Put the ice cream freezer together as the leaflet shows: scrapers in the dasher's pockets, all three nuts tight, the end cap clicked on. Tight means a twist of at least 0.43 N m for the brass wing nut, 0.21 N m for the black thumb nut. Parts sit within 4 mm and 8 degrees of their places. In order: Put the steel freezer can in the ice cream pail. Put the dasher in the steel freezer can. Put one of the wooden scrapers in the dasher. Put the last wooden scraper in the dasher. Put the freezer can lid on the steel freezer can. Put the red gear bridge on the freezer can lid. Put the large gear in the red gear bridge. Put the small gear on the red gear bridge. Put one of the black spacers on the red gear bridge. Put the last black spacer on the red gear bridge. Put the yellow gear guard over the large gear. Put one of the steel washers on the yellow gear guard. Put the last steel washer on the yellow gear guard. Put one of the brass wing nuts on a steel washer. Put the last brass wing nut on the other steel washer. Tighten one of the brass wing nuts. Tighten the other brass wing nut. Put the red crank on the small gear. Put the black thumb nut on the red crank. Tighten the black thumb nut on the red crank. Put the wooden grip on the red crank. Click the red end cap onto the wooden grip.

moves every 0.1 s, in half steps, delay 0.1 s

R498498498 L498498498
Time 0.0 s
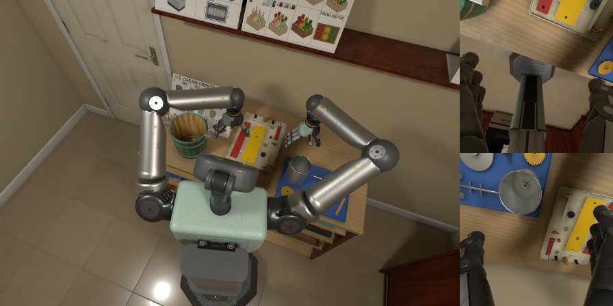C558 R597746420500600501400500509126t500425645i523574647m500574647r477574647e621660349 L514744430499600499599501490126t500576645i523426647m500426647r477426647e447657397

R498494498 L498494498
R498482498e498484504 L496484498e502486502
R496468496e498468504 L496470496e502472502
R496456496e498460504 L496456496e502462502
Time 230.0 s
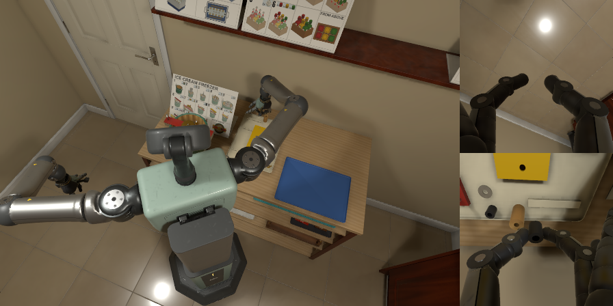C558 R564798513501598521401497516012t500483645i523587641m500513646r477578645e588701431 L316819387499600500517500401019t500519645i523398629m500483647r477397629e330710324

R443430439498466500500
R427438443498464500500
R417446447498464500500e500478496
R411450451500466500500e490474506
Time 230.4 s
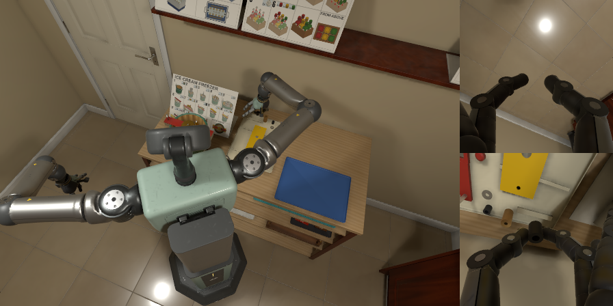C558 R550784500495598521401497490012t500483645i523587641m500513646r477578645e593697425 L316819387499600500517500401019t500519645i523398629m500483647r477397629e330710324

R409456455500466500500e482476514
R407458453498464500500e478476518
R407458453498466500500e472474522
R409458453498466502500e470472522
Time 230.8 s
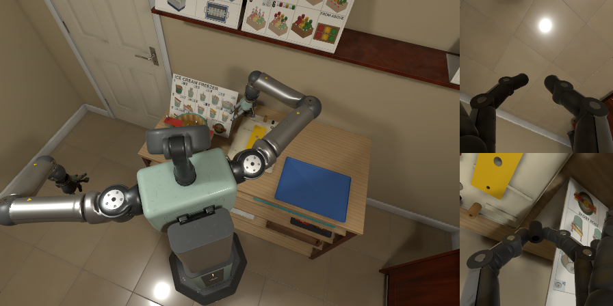C558 R530774490491598519407498464012t500483645i523587641m500513646r477578645e589692428 L316819387499600500517500401019t500519645i523398629m500483647r477397629e330709324

R407460451498466502500
R409460449500466500500
R411462449500466500500
R413462447498466502500e456466523
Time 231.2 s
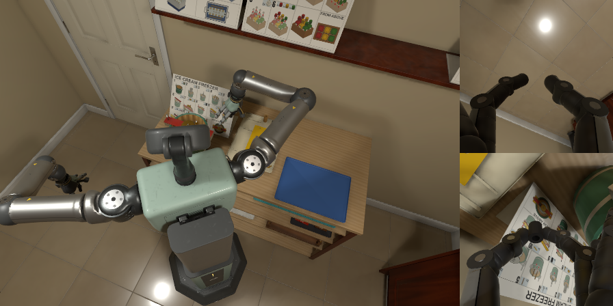C558 R509766479486598516419498441012t500483645i523587641m500513646r477578645e581686433 L316819387499600500517500401019t500519645i523398629m500483647r477397629e330709324

R413462443498464502500e452464523
R415464441500464502500e448466523
R421476441500468502500
R433490445498472500500
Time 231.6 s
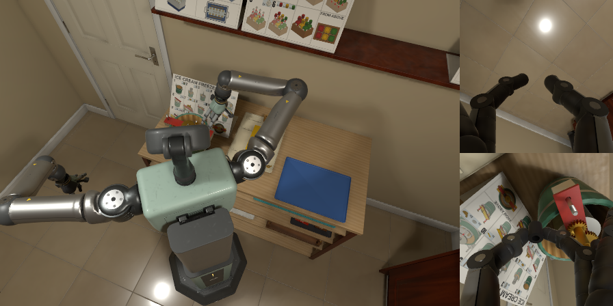C558 R490758467482598512438498422012t500483645i523587641m500513646r477578645e571678438 L316819387499600500517500401019t500519645i523398629m500483647r477397629e330709324

R462504464498480500500
R490512486500488502500
R506510496
hold
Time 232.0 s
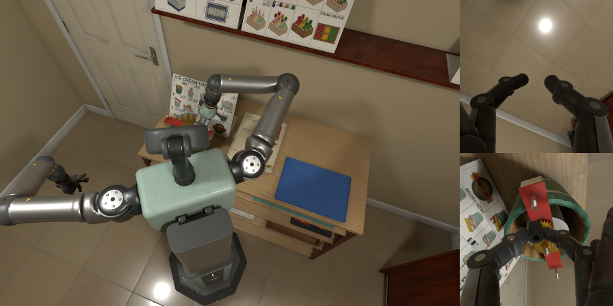C558 R482759461481598509449498414012t500483645i523587641m500513646r477578645e568678440 L316819387500600500517500401019t500519645i523398629m500483647r477397629e330709324

hold
hold
R510512492
R518522486
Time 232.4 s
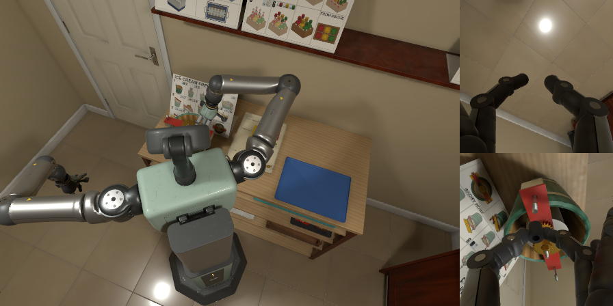C558 R483760460481598509448498414012t500483645i523587641m500513646r477578645e569679439 L316819387499600500517500401019t500519645i523398629m500483647r477397629e330709324

R518516488
R510504496500500500500
hold
hold
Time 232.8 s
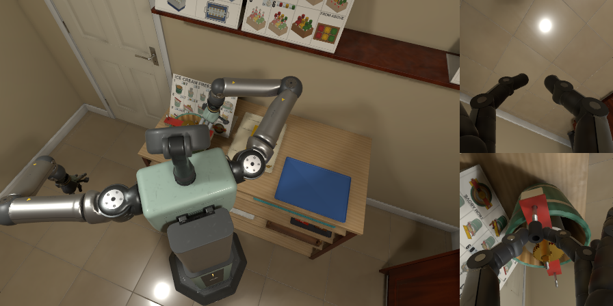C558 R485763459481598509448498414012t500483645i523587641m500513646r477578645e570680439 L316819387499600500517500401019t500519645i523398629m500483647r477397629e330709324

hold
R502502498
R502506498
R504510498
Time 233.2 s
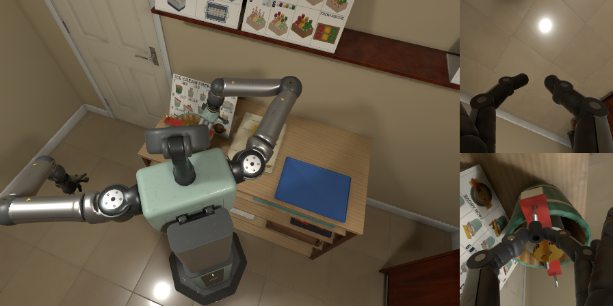C558 R485763459481598509448498414012t500483645i523587641m500513646r477578645e570681439 L316819387500600500517500401019t500519645i523398629m500483647r477397629e330709324

R504510498
R502508498
R502498498
hold
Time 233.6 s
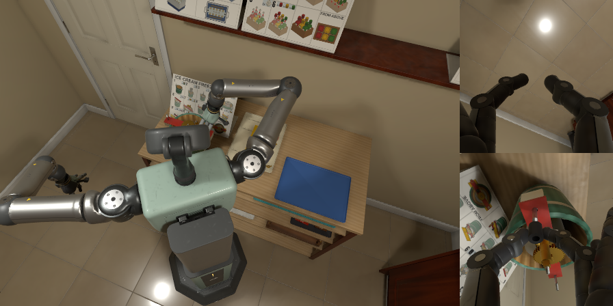C558 R485765459481598509448498414012t500484645i523587641m500513646r477578645e570681440 L316819387499600500517500401019t500519645i523398629m500483647r477397629e330709324

hold
hold
hold
hold
